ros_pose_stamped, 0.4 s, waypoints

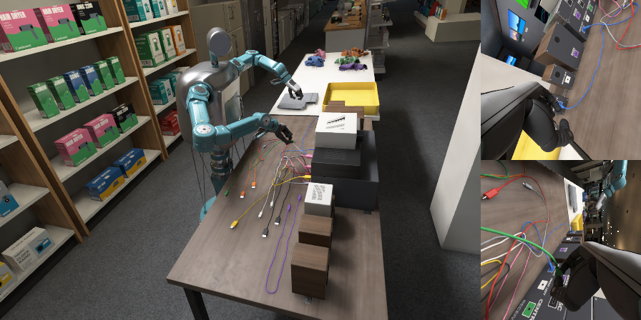R 496 -174 153, 63 0 -78, 0 100 0, 1, tips 18 35 107, 18 57 109, 7 45 62. L 430 372 163, 13 24 -96, -89 46 0, 9, tips 18 -30 106, 18 -64 108, 7 -43 74. Base. Camera 743 -1378 830, -34 78 -52, 94 33 -12
right_pose: {position: {x: 0.4962, y: -0.1737, z: 0.1528}, orientation: {x: 0.000, y: 0.943, z: -0.001, w: 0.333}}
right_gripper: {position: 0.0011}
right_thumb: {thumb_x: 0.0182, thumb_y: 0.0352, thumb_z: 0.1071}
right_index: {index_x: 0.0184, index_y: 0.0573, index_z: 0.1086}
right_middle: {middle_x: 0.0065, middle_y: 0.0454, middle_z: 0.0624}
left_pose: {position: {x: 0.4297, y: 0.3722, z: 0.1626}, orientation: {x: -0.516, y: 0.845, z: 0.071, w: 0.119}}
left_gripper: {position: 0.0088}
left_thumb: {thumb_x: 0.0177, thumb_y: -0.0298, thumb_z: 0.1062}
left_index: {index_x: 0.0176, index_y: -0.0641, index_z: 0.1077}
left_middle: {middle_x: 0.0066, middle_y: -0.0431, middle_z: 0.0743}
base: {forward: 0.0000, left: 0.0000, turn_left: 0.000}

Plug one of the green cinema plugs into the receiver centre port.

right_pose: {position: {x: 0.5460, y: -0.1720, z: 0.0828}, orientation: {x: 0.000, y: 0.943, z: -0.001, w: 0.333}}
right_gripper: {position: 0.0000}
right_thumb: {thumb_x: 0.0211, thumb_y: 0.0616, thumb_z: 0.0859}
right_index: {index_x: 0.0256, index_y: 0.0303, index_z: 0.0847}
right_middle: {middle_x: 0.0065, middle_y: 0.0454, middle_z: 0.0622}
left_pose: {position: {x: 0.4294, y: 0.3723, z: 0.1629}, orientation: {x: -0.516, y: 0.845, z: 0.071, w: 0.119}}
left_gripper: {position: 0.0096}
left_thumb: {thumb_x: 0.0176, thumb_y: -0.0297, thumb_z: 0.1061}
left_index: {index_x: 0.0173, index_y: -0.0644, index_z: 0.1076}
left_middle: {middle_x: 0.0066, middle_y: -0.0435, middle_z: 0.0744}
base: {forward: 0.0001, left: -0.0001, turn_left: 0.000}
